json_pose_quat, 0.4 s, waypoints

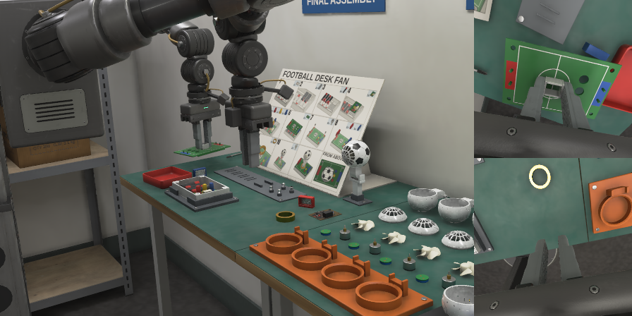R 410 -241 151, 0 0 -100, 14 -99 0, 16. L 468 262 78, 0 0 -100, -94 -35 0, 23. Base. Camera -32 -1339 469, 34 91 -25, 93 -37 -6
{"right": {"position": [0.410, -0.241, 0.151], "rotation": [0.000, -0.997, -0.071, -0.001], "gripper": 0.016}, "left": {"position": [0.468, 0.262, 0.078], "rotation": [0.001, -0.822, 0.569, -0.002], "gripper": 0.023}, "base": [0.000, 0.000, 0.000]}

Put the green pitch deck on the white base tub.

{"right": {"position": [0.410, -0.240, 0.151], "rotation": [0.001, -0.997, -0.074, -0.002]}, "left": {"position": [0.436, 0.180, 0.088], "rotation": [0.001, -0.941, 0.337, 0.001], "gripper": 0.017}, "base": [0.000, 0.000, 0.001]}
